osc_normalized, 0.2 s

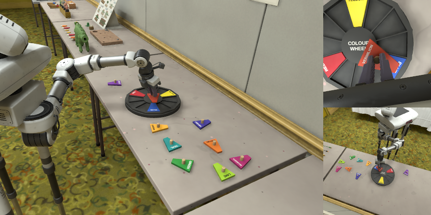R 622 415 93, 22 27 -94, 77 -63 0, 12. Base. Camera 766 -713 715, -8 85 -53, 99 11 4

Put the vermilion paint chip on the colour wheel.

[-0.150, 0.301, -0.007, 0.007, 0.013, 0.202, 1.00, 0.000, 0.000, 0.000]
